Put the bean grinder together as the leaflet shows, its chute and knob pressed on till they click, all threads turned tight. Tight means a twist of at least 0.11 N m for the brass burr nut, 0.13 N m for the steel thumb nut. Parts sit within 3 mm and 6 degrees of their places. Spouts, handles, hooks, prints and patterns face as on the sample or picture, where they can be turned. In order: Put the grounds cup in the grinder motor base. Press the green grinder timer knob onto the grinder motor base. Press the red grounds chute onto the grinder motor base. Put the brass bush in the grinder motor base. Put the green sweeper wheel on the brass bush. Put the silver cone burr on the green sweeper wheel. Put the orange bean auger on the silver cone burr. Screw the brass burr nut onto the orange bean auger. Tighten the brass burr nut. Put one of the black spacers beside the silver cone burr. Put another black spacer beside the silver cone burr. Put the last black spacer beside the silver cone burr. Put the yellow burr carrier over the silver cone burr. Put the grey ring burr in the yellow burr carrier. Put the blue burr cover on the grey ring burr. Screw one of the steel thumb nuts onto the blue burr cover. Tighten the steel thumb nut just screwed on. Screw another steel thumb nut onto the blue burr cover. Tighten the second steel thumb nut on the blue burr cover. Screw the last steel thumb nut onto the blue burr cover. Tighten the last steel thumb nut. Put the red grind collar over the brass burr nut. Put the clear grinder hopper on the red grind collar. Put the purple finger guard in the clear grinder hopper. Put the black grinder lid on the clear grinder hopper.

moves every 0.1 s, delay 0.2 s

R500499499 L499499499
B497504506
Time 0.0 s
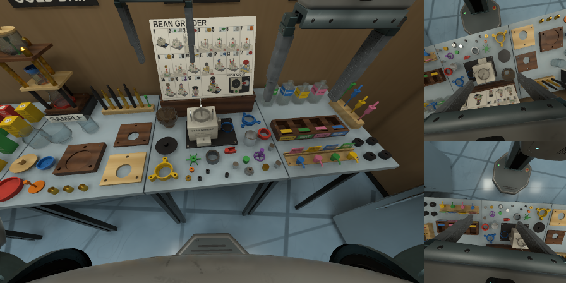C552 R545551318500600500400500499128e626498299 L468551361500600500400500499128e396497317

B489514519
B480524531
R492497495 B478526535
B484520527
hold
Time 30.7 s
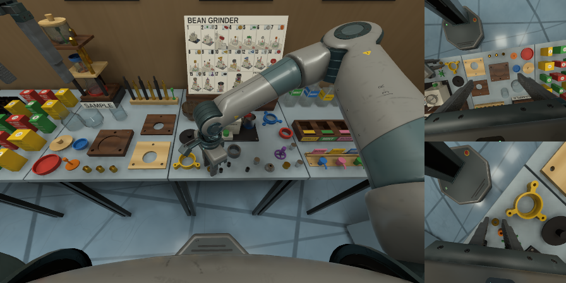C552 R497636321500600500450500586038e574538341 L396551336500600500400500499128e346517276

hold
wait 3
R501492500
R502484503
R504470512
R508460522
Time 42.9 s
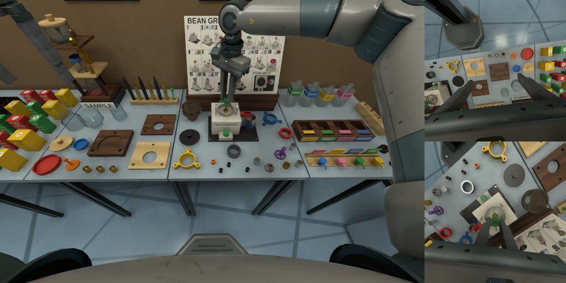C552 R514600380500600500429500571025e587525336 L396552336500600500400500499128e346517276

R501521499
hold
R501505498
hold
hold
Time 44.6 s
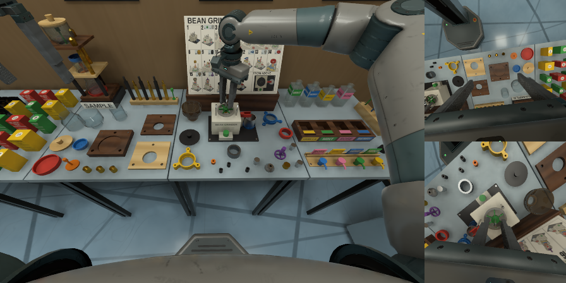C552 R514603379500600500429500571033e588528336 L396552336500600500400500499128e346517276

R526480465500496500500e532484484
R534502454500495500500
R539519448499494500500
R540527446499493500521
R539531445499492500500
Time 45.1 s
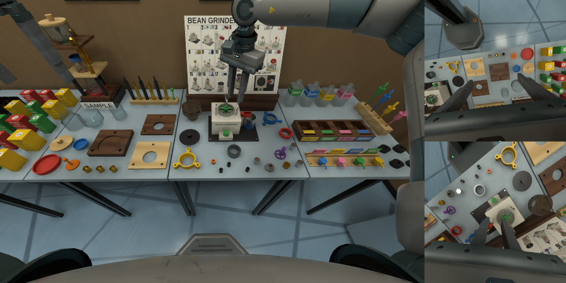C552 R522592368500600501426499568033e597519331 L396551336500600500400500499128e346517276

R539533445499491500500
R539533445499491500500e545518477
R539533445499491500500e542518476
R539533446500492500500e541518474
R539533446500492500500
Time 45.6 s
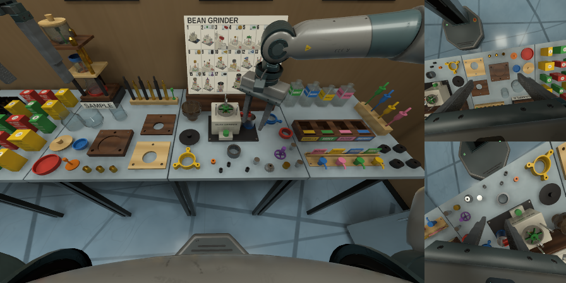C552 R538604347499600500419499559054e617525322 L396551336500600500400500499128e346517276

R537535448499493500500
R534537452499494500500
R526534464
R517528476
R508517488
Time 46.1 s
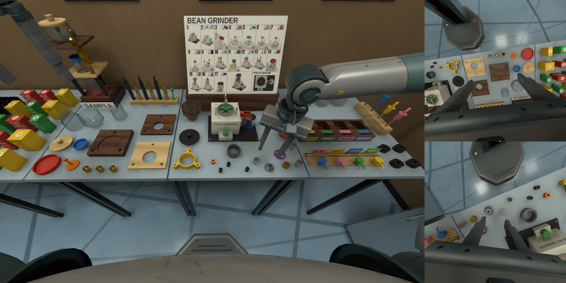C552 R552618327499600500413499550054e633534311 L396551336500600500400500499128e346517276

hold
hold
hold
hold
R501507499
R500514498e496506504
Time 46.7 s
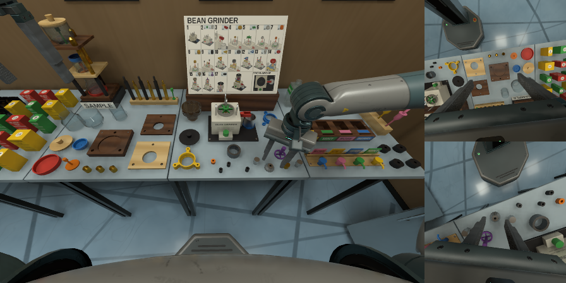C552 R555624323499600500413499549054e637539308 L396551336500600500400500499128e346517276

R500524498500500499500
R500529498
R501527499
R500520499
R500511499
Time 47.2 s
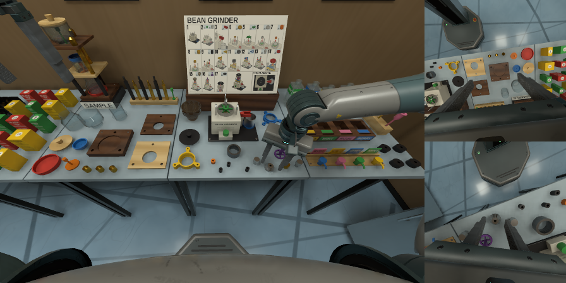C552 R555630322500600500413500549054e636542310 L396551336500600500400500499128e346517276

hold
hold
hold
R501500499500500500480
hold
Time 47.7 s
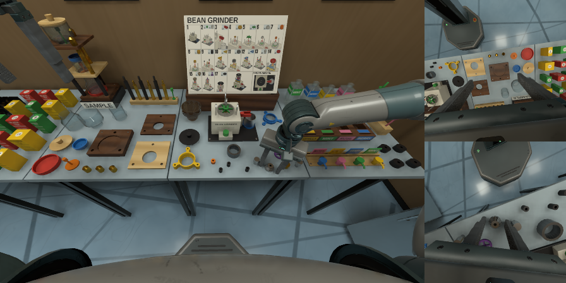C552 R555636322500600500413500549054e636545310 L396551336500600500400500499128e346517276

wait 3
R501500499500500500496
hold
hold
R500492499
R500483500
R497467504
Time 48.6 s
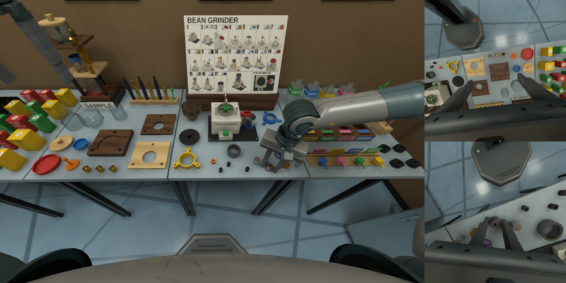C552 R555636322500600500413500549038e636546310 L396551336500600500400500499128e346517276

R492455509e496472502
R485448519e488467508
R478449529e479466515
R472455538e471471521
R467462545e466476525
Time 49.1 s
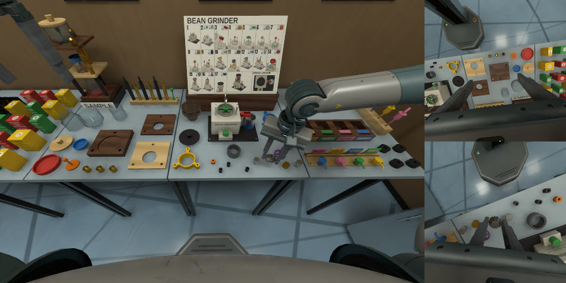C552 R552622326500600500413500549038e634538311 L396551336500600500400500499128e346517276

R465467548e461481527
R464469549e460483526
R464469549e458485525
R464470549e457486524
R464470549e457487522
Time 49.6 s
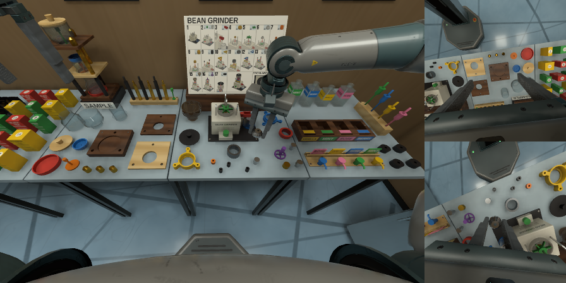C552 R539607345501600499413501549038e621528320 L396551336500600500400500499128e346517276

R464470550e455488521
R464470550e453490520
R464472549e451492519
R466479546e452497518
R470487542e455500516
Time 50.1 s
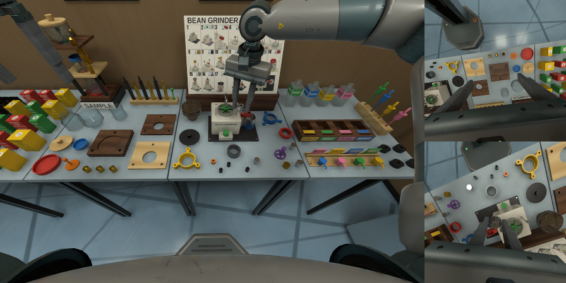C552 R523595367500600499413501549038e599522330 L396551336500600500400500499128e346517276

R478498530e467505512
R487507519e479507508
R495509508
hold
hold
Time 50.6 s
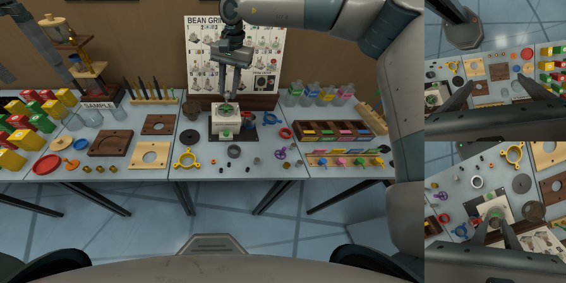C552 R514594379501600499413501549038e587523335 L396551336500600500400500499128e346517276

hold
hold
R501503498
R501508498500500501500
R501512498
R501514498
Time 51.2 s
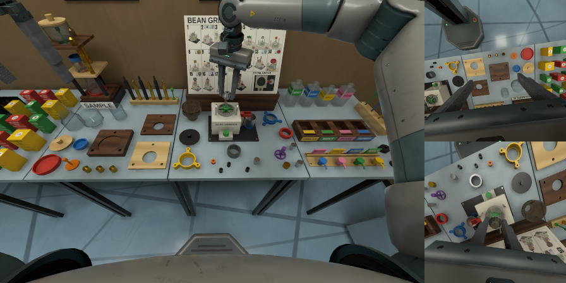C552 R514595380500600500413500549038e587523335 L396551336500600500400500499128e346517276

R501521499
R501527498
R501528498
R501523498
R501514499
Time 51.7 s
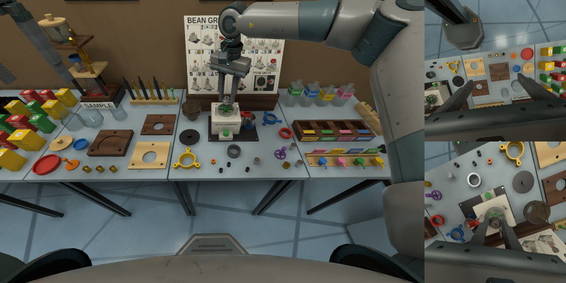C552 R514602379500600500413500549038e588527336 L396551336500600500400500499128e346517276

hold
hold
hold
hold
R501499499500500500510
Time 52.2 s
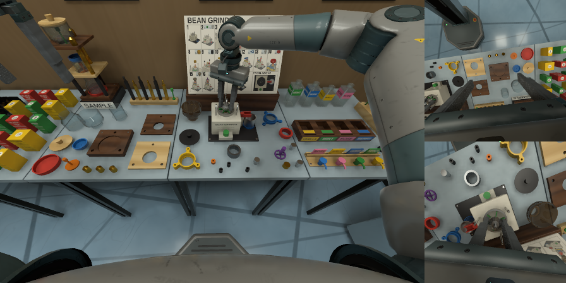C552 R514608379500600500413500549038e588531337 L396551336500600500400500499128e346517276

R501499499500500500507
hold
hold
R501498499
R501492499
R501483498
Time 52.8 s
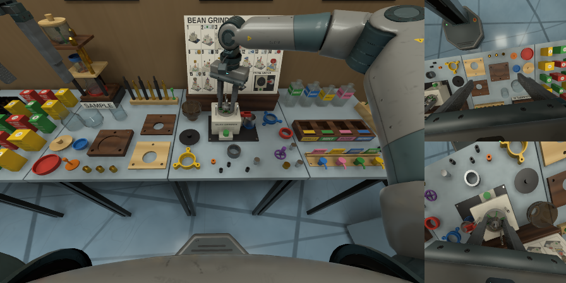C552 R514608379500600500413500549045e588531337 L396551336500600500400500499128e346517276

R500467496
R499455492
R496456481e501474493
R493467470e502477493
R490489456e504486495
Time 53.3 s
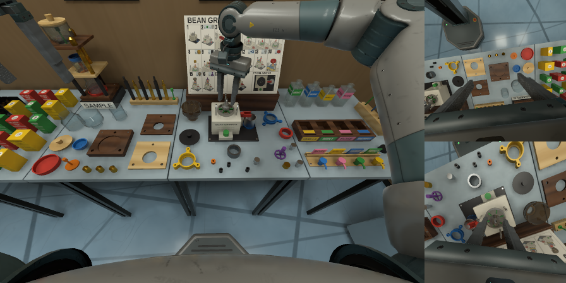C552 R513596377500600500413500550045e588524335 L396551336500600500400500499128e346517276

R488508447
R486522441
R485529439500500500490
R485531438
R485531438e491508505
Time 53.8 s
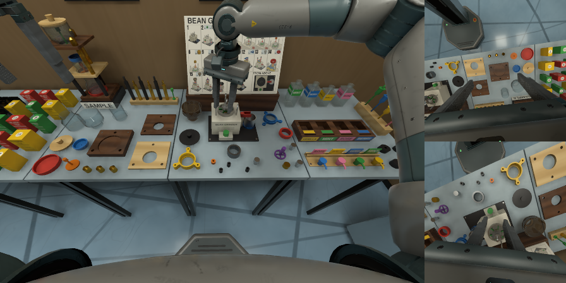C552 R509597360500600500413500550045e590521334 L396551336500600500400500499128e346517276

R485533440e488509506
R486537443e484514508
R489544452e483522510
R491548462e483529511
R495544476e488527509
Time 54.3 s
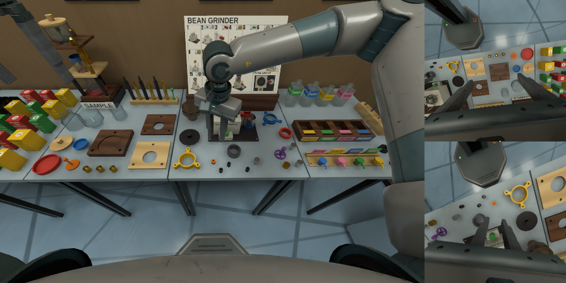C552 R502611337500600501413500549035e586524336 L396551336500600500400500499128e346517276

R497534487
R500520494
hold
R501503498
hold
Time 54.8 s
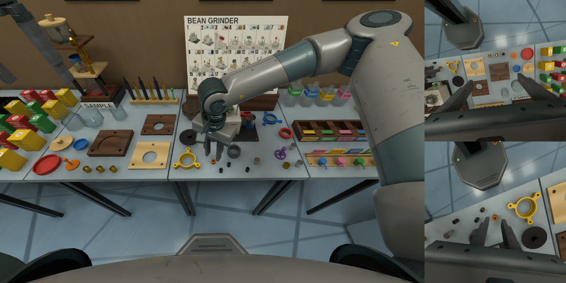C552 R500626329500600500413500549035e581533339 L396552336500600500400500499128e346517276

hold
hold
R501505499
R501511499
R502519499
R501523500
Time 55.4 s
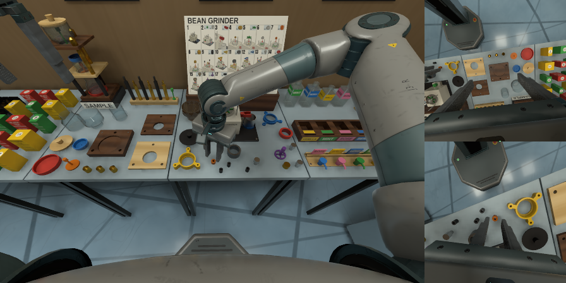C552 R500627329500600500413500549035e581535339 L396551336500600500400500499128e346517276

R501522499
R501517499
R501510499
R501504499
hold
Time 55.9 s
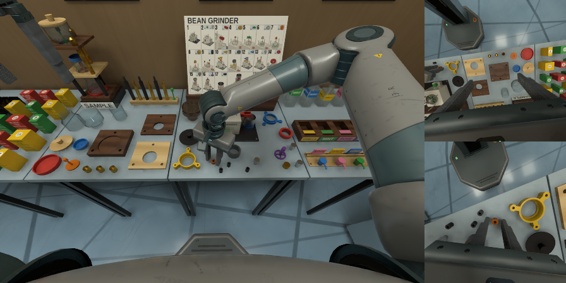C552 R500635329500600500413500549035e580541340 L396552336500600500400500499128e346517276

hold
R501499499500500500481
hold
hold
hold
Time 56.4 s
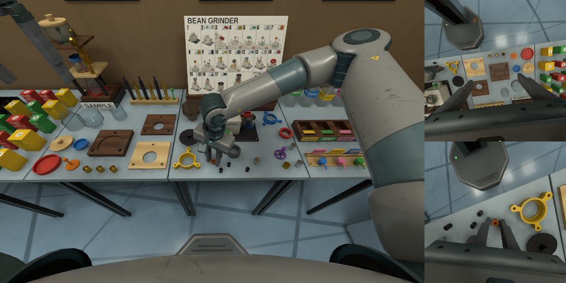C552 R500636329500600500413500549019e580541340 L396551336500600500400500499128e346517276

R501499499500500501496
hold
hold
hold
R501491499
R501481499
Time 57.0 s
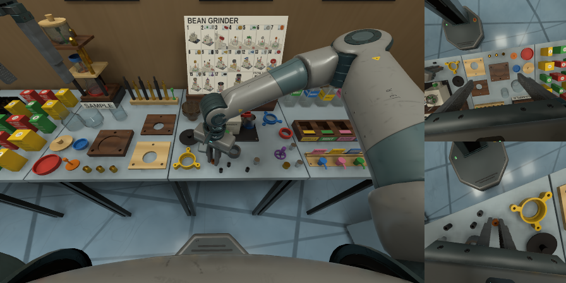C552 R500636329499600500413499549019e581541340 L396551336500600500400500499128e346517276

R501463501e504474496
R502448504e506464493
R505439513e510460490
R508438524
R512446539
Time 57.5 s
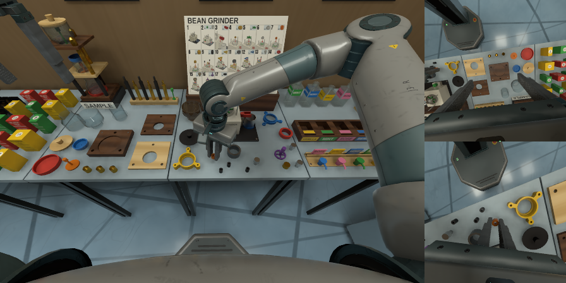C552 R501624330499600500413499549019e582534339 L396551336500600500400500499128e346517276

R515455550
R518463559
R518468563e508493496
R519471564e502494498
R519472564e497495500
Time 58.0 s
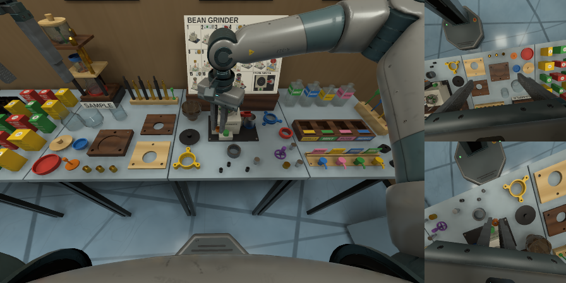C552 R505604348499600499413500549019e589524335 L396551336500600500400500499128e346516276

R519474563e495498501
R518477560e491500503
R514486548e489502504
R510495533
R506500518
